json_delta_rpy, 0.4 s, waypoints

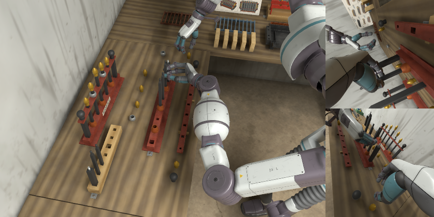R 409 -702 114, 0 0 -100, 93 38 0, 34, tips 21 31 153, 33 85 155, 9 85 155. L 550 -490 149, 91 -35 -20, 36 93 1, 7, tips 21 -43 153, 34 -70 155, 9 -70 155. Camera 724 554 1172, -9 -63 -77, -99 15 0

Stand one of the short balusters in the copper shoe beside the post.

{"right": {"position": {"x": -0.2, "y": 0.0, "z": 0.1}, "thumb": {"thumb_x": -0.1, "thumb_y": -0.2, "thumb_z": 0.0}, "index": {"index_x": 0.0, "index_y": -0.1, "index_z": 0.0}, "middle": {"middle_x": 0.0, "middle_y": 0.6, "middle_z": 0.0}}, "left": {"position": {"x": 0.0, "y": -0.2, "z": -10.4}, "grip": 0.00, "thumb": {"thumb_x": 0.5, "thumb_y": -16.0, "thumb_z": -5.0}, "index": {"index_x": -1.5, "index_y": 8.7, "index_z": -3.1}, "middle": {"middle_x": -0.7, "middle_y": 7.8, "middle_z": -3.5}}}
